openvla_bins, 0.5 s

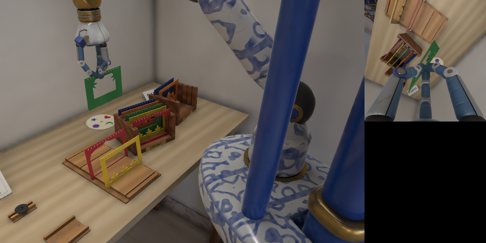R -245 -141 883, 1 87 49, -83 -27 49, 0, tips 0 -8 147, 8 5 146, -5 5 146. Base. Camera 1386, 4 -86 -51

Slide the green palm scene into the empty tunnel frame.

192 98 183 128 120 124 0 128 128 128 128 128 128 128 128 128 128 128 128
